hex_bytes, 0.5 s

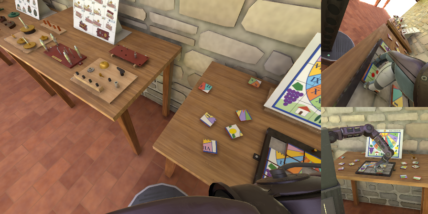R 521 562 -54, 4 100 7, -83 0 55, 52, tips 13 6 105, 20 71 106, 5 71 105, -8 35 48, -18 34 43. Base. Camera 1432, 0 83 56, 100 0 0

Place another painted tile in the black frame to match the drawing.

8008008008008008003FD7FE75280080386D80080587180C800800800800800800800800800
